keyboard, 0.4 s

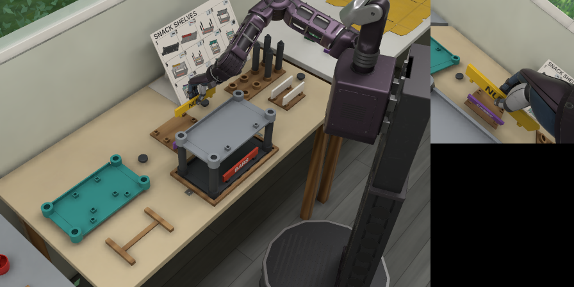R -56 1187 1370, -12 99 -13, -82 -2 58, 3, tips 13 32 104, 17 49 105, 3 47 106, -11 44 102, -23 44 92. Base. Camera 1405, 0 71 70, 100 -1 0

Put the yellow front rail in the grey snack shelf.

> d68 r17 s58 i1 q1 j1 x3 thumb -1 -1 0
